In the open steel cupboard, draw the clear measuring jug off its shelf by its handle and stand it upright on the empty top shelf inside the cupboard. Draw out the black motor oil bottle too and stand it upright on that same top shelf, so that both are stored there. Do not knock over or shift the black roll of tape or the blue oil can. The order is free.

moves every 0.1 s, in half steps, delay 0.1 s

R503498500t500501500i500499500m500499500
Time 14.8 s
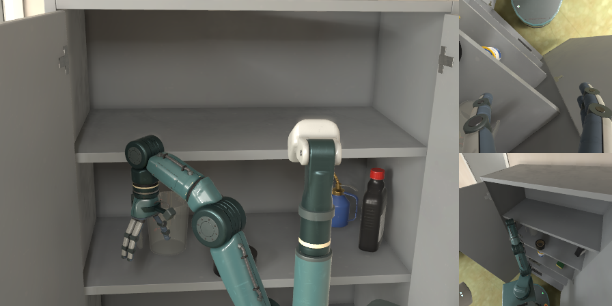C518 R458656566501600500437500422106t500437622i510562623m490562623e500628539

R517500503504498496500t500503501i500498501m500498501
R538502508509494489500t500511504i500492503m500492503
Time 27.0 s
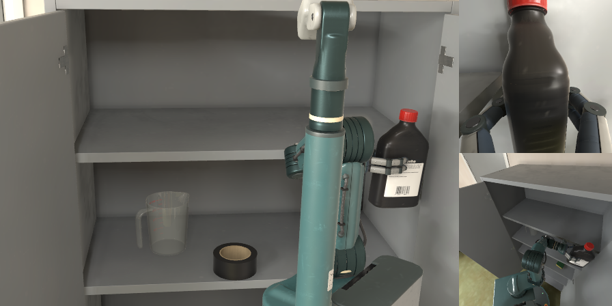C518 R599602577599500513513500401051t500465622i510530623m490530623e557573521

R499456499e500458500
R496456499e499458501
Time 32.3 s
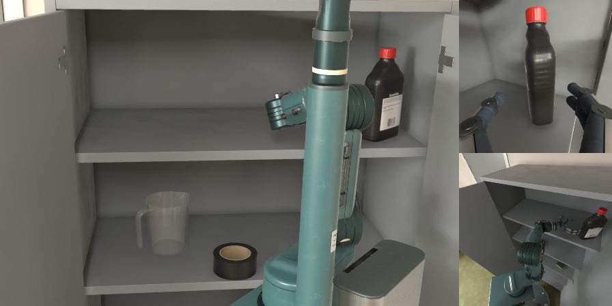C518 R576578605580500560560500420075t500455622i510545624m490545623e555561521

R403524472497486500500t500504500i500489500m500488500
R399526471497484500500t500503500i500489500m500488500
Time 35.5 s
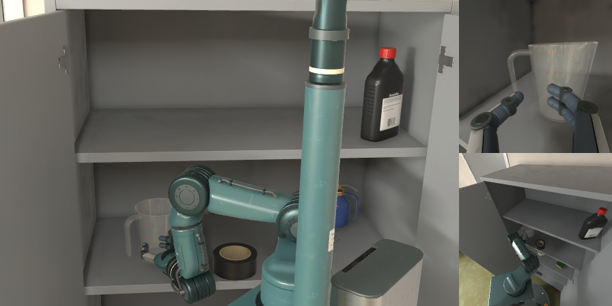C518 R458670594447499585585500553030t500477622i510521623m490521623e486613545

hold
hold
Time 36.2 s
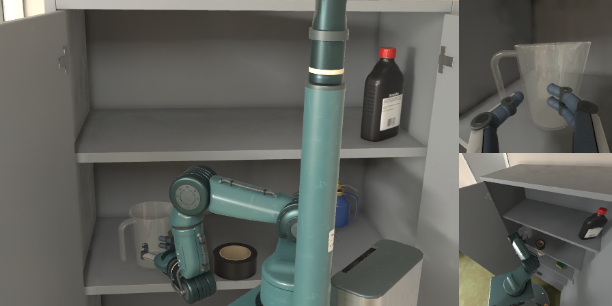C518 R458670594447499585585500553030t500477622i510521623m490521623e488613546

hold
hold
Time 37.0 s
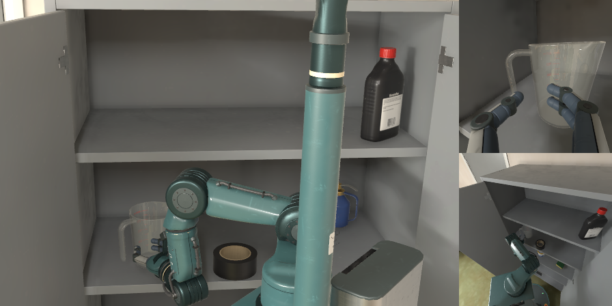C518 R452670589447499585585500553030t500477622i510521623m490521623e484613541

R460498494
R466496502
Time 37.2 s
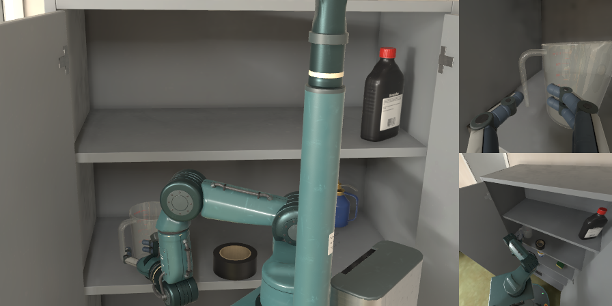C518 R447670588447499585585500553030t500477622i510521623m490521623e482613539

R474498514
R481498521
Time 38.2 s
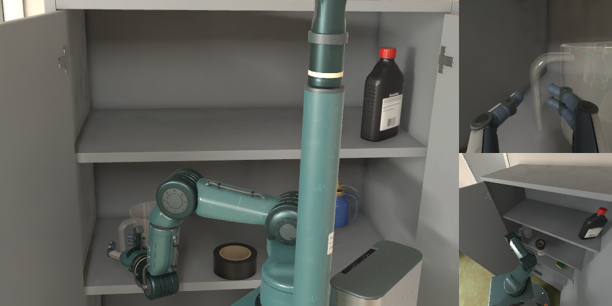C518 R437670595447499585585500553030t500477622i510521623m490521623e480614544

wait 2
Rt500505500i500495500m500495500
hold
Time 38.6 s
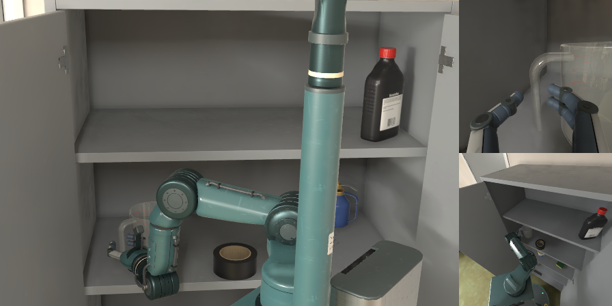C518 R437670595447499585585500553028t500478622i510521623m490521623e480614544

Ri500495500
Rt500505500i500495500m500495500
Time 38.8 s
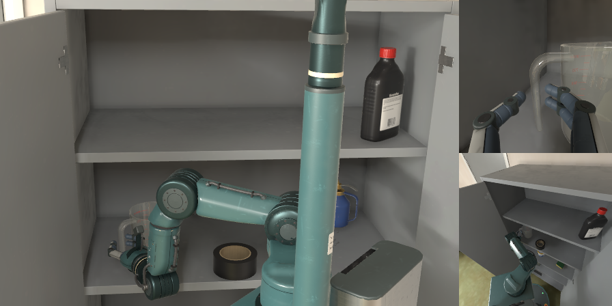C518 R437670595447499585585500553022t500481622i510518623m490518623e480614544

Rt500505500i500495500m500495500
Ri500495500
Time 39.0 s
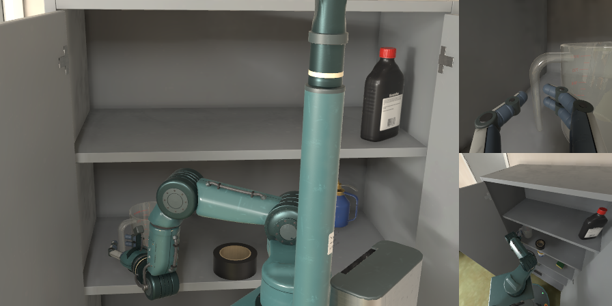C518 R437670595447499585585500553018t500483622i510515623m490516623e480614544

Rt500505500i500495500m500495500
Rt500505500i500495500m500495500
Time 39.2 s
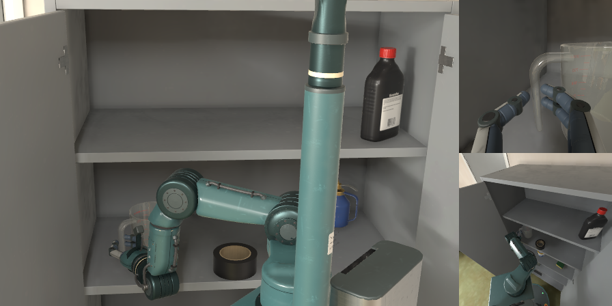C518 R437670595447499585585500553011t500487622i510512623m490513623e480614544

Rt500505500i500495500m500495500
Rt500503500i500494500m500497500
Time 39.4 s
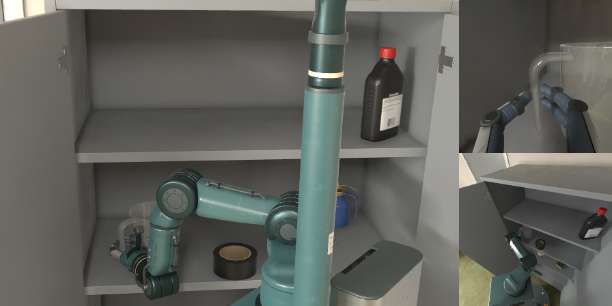C518 R437670595447499585585500553008t500489622i510510624m490511623e480614544

Rt500505498i500496498m500496498
Rt500514493i500489495m500489495
Rt500522487i500483491m500483492
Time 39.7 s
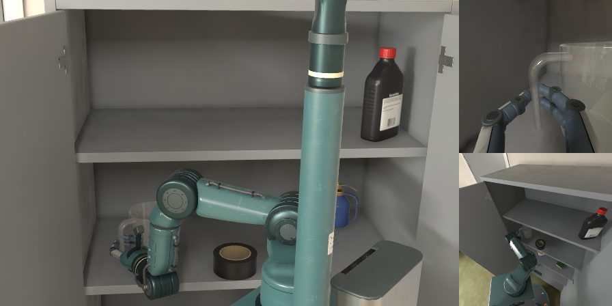C518 R437670595447499585585500553006t500489622i510509624m490510623e480614544

Rt500523486i500482490m500482491
R501496499503500494500i500481490m500482491
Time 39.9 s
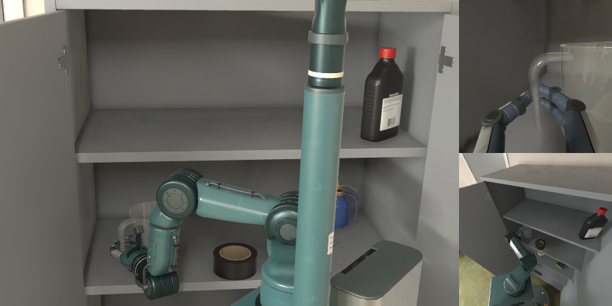C518 R437670595447499585585500553004t500491622i510508623m490509623e480614544

R501488499509500489500t500522487
R503480500511500486500
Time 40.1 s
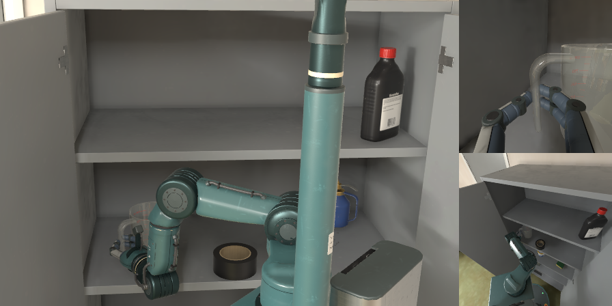C518 R437669595447499585585495553004t500491621i510509623m490509622e480613544

R503474500510500487500
R503476497507500493500
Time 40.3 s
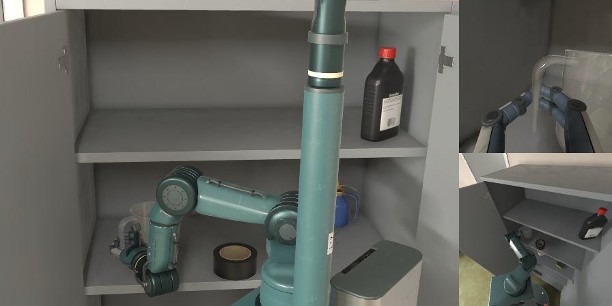C518 R437667596447499585584490553004t500491621i510510623m490508622e480612544

R503486497
R503494500501500499500
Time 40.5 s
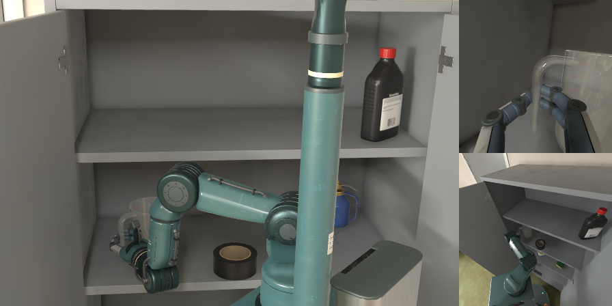C518 R437665595447498585584487553004t500491621i510510623m490508622e481610544

hold
hold
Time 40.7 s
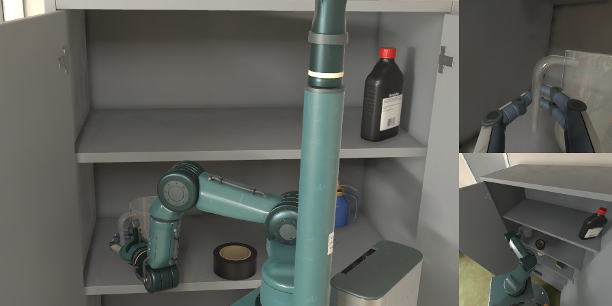C518 R437665595447498585584487553004t500491621i510510623m490508622e481610544

R499488479503500500500
R496476456504500499500
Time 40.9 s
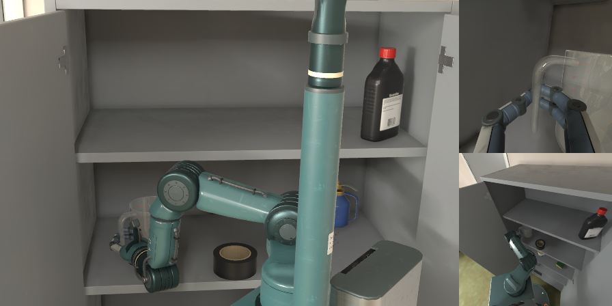C518 R437664595447498585584487552004t500491621i510510623m490508622e481610544

R492462432506500500500i500479489m500484492e494472448
R491454416e499466434
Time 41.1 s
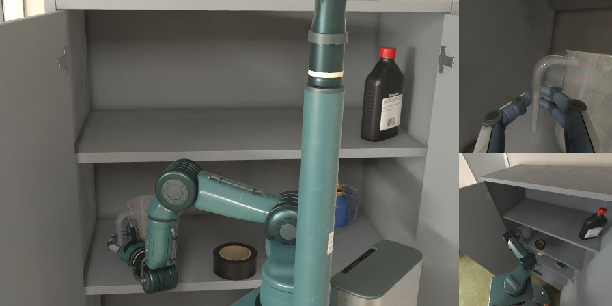C518 R436660587447496585584486552004t500491621i510510623m490508622e480606537

R494450408503500500500
R494448408
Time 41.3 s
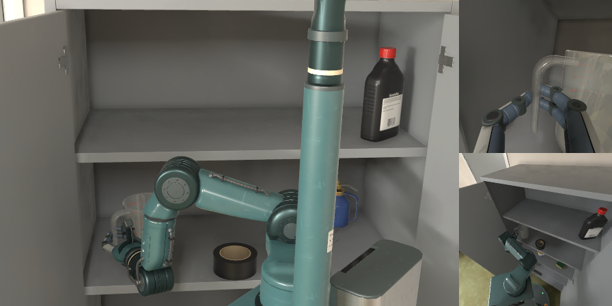C518 R435656580447496585584486552004t500491621i510510623m490508622e480604533

R493446409
R493444409503498500500
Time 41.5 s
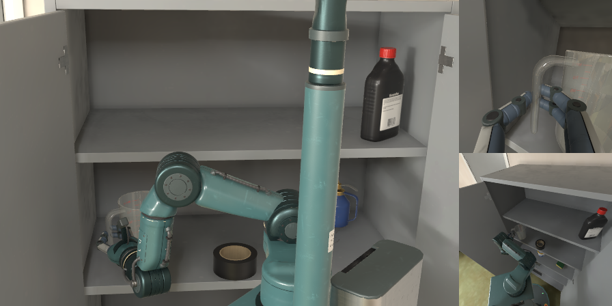C518 R434651570446496584584486553004t500491621i510510623m490508622e480599525

R495440412503496500500
R498436415500496500500
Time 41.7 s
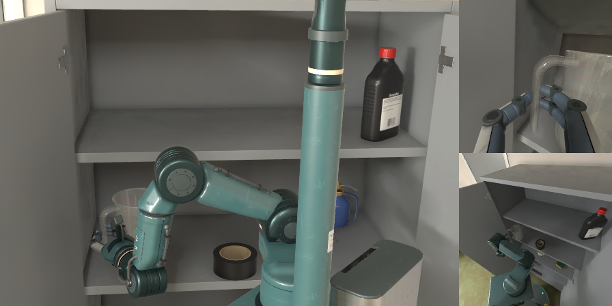C518 R433645560446495584583485553004t500491621i510510623m490508622e481594518

R500430419500494500500
R499422428501494499500
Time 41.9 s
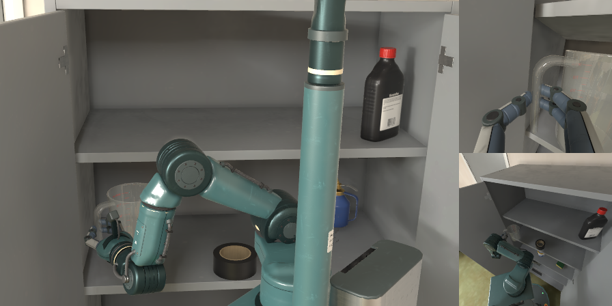C518 R433638551444496583582486555004t500491621i510510623m490508622e484588512

R501414441503492500500m500485493
R501406452501490501500
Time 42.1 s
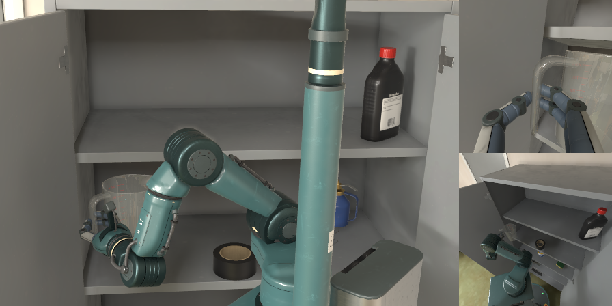C518 R432626541441495581580485558004t500491621i510510623m490508622e491578509

R500400466501488501500e566446519
R502396476500488500500e573454529
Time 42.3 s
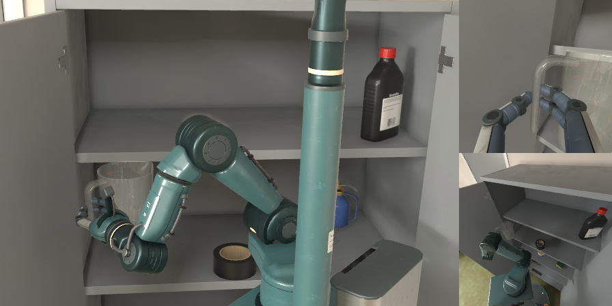C518 R432618538438495579578486560004t500491621i510510623m490508622e494575509

R503392486503486500500
R504392493503484500500
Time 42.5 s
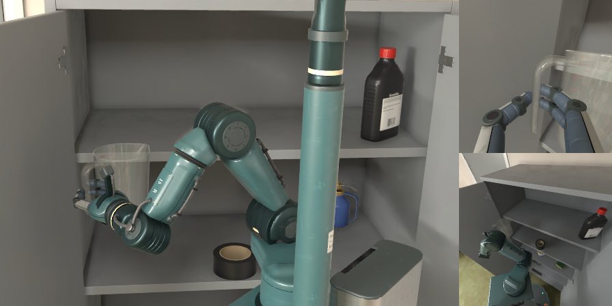C518 R432604535434495575574485565004t500491621i510510623m490508622e506568514

R504394504501484501500
R504396516501482501500
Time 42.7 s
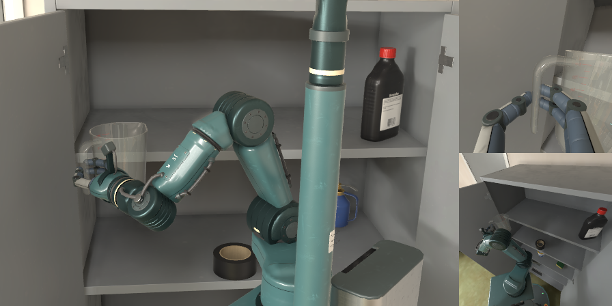C518 R432596535430496572571486569004t500491621i510510623m490508622e510566517

R507406530503482500500
R508418545503484500500
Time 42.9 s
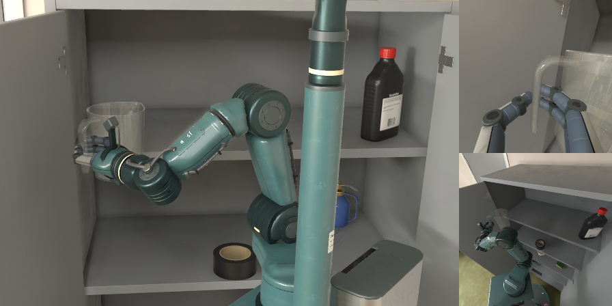C518 R432585537426495567567486573004t500491621i510510623m490508622e518563522

R509442567
R509464584
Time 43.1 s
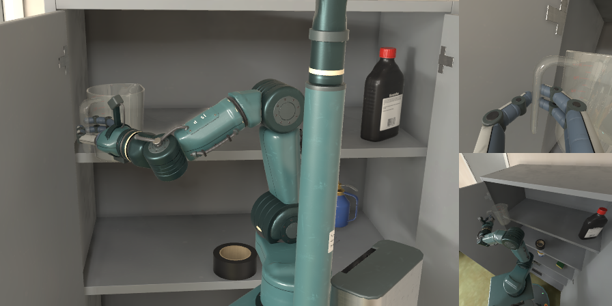C518 R432576545422495563563485576004t500491621i510509623m490508622e529561527

R507484596500506500500
R507496602500512500500
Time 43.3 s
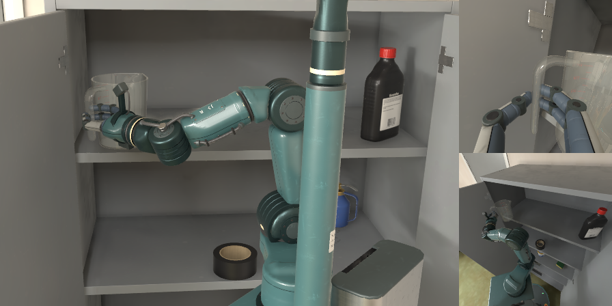C518 R433574553423495563563485576004t500491621i510509623m490508622e530561528

R509502603500514500500i500478488
R509506603500514500500
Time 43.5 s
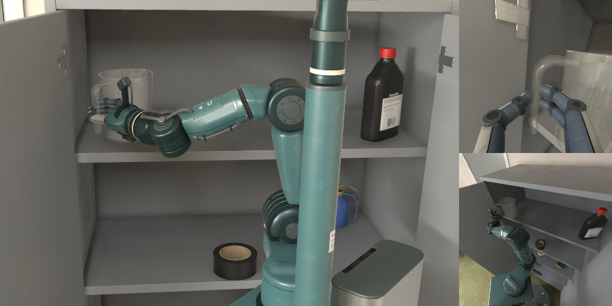C518 R433574564426495567567485573004t500491621i510509623m490508622e531561528

R507512599501514499500
R506518592503514500500
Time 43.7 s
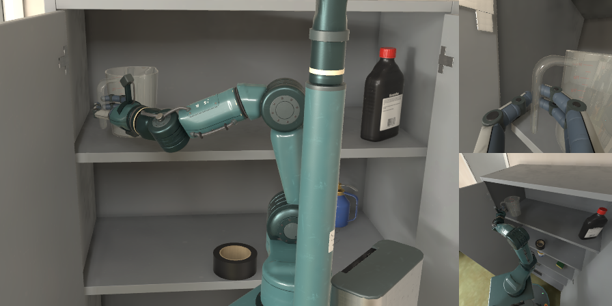C518 R434575576429495571570486569004t500491621i510509623m490508622e530562529

R505524574501510501500
R505530551500508500500
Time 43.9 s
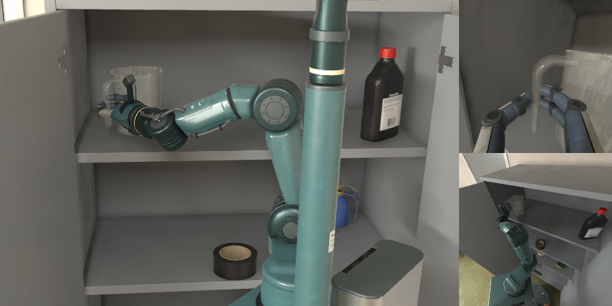C518 R434577586433495574574485566004t500491621i510509623m490508622e527562530

R503528525
R501522507
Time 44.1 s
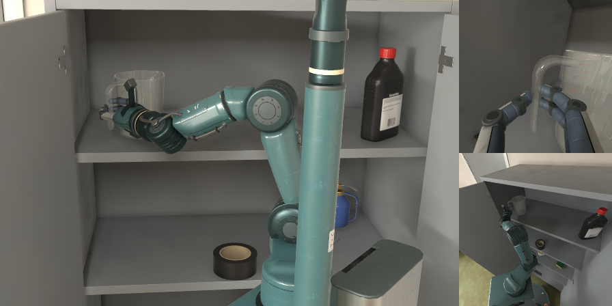C518 R434581591435495576575485564004t500491621i510509623m490508622e523563533

R503512497
hold
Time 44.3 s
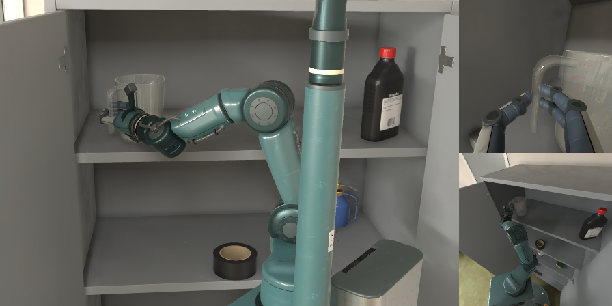C518 R434583591435495576575485564004t500491621i510509623m490508622e523564533

hold
hold
Rt500517491i500483491m500489495
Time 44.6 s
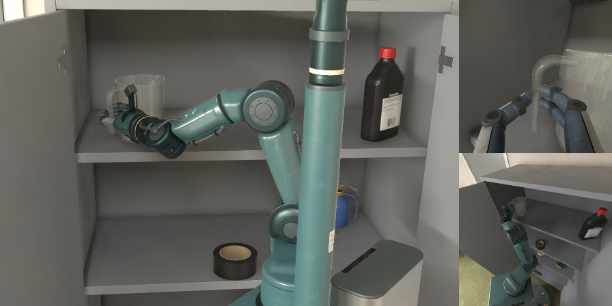C518 R434583591435495576575485564004t500491621i510509623m490508622e523564533

Rt500506498i500494498m500496499
Rt500499500i500501500m500501500
Rt500498500i500502500m500502500
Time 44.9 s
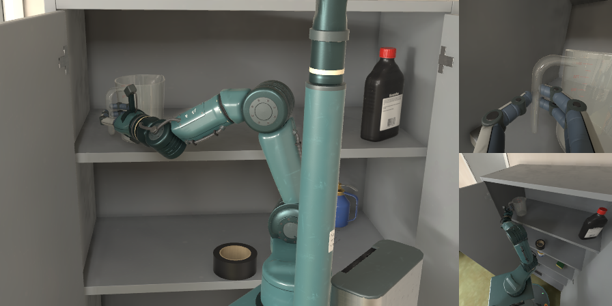C518 R434583591435495576575485564004t500490622i510510623m490508622e523564533

Rt500497500i500503500m500503500
Rt500496500i500504500m500504500
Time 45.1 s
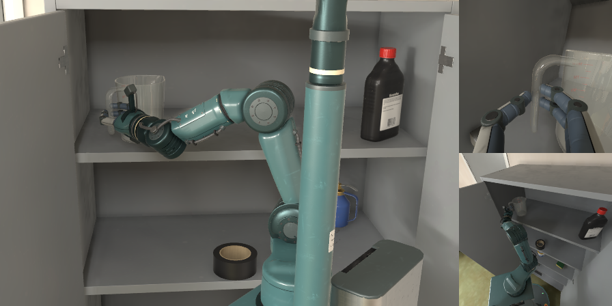C518 R434583591435495576575485564008t500488622i510512624m490510623e523564533

Rt500487500i500513499m500512500
Rt500487500i500513499m500514500
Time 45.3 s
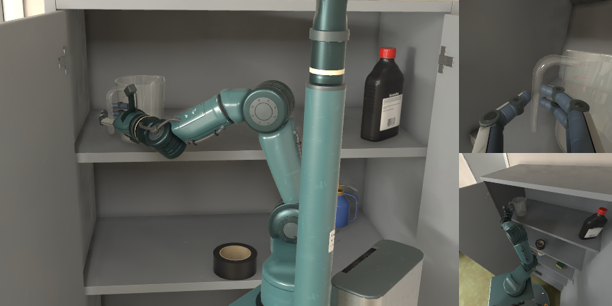C518 R434583591435495576575485564011t500487622i510513624m490511623e523564533

hold
Ri500505500
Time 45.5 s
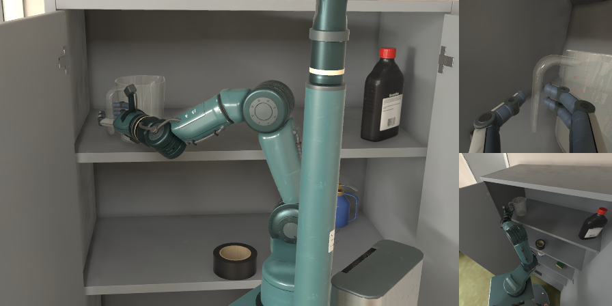C518 R434583591435495576575485564026t500479622i510520623m490518623e523564533

Rt500498500
Rm500502500
